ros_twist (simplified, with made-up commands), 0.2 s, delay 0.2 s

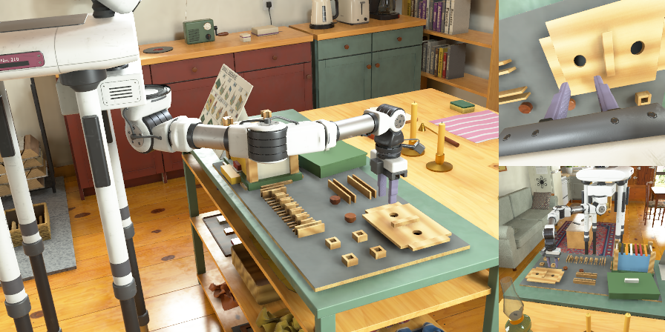R 847 -145 97, 0 1 -100, 14 -99 -1, 40. Base. Camera 236 -1453 807, 16 91 -39, 98 -21 -7

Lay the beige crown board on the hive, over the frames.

twist: {linear: {x: 0.035, y: -0.067, z: -0.025}, angular: {x: 0.00, y: 0.00, z: 0.00}}
gripper: {position: 0.040}
cmd_vel: {linear: {x: 0.000, y: 0.000}, angular: {z: 0.00}}
